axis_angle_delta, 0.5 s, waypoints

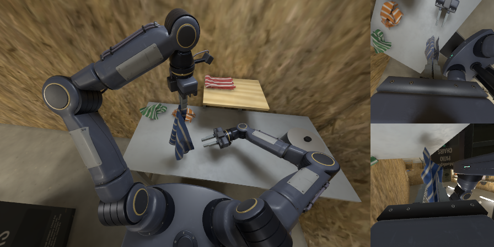R 406 -49 168, -34 91 -22, -94 -35 2, 27. L 378 65 476, 0 0 -100, -84 -54 0, 2. Base. Head 8 52. Camera 48 10 791, 61 9 -79, 14 -99 0

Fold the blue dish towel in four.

right position: -1.6 2.2 0.5; rotation: -0.51 -0.07 0.86 2.7
left position: 0.0 0.0 0.0; rotation: -0.25 -0.05 -0.97 0.1; gripper: 0.0
base: 0.0 0.0 0.0
head: -0.2 0.0
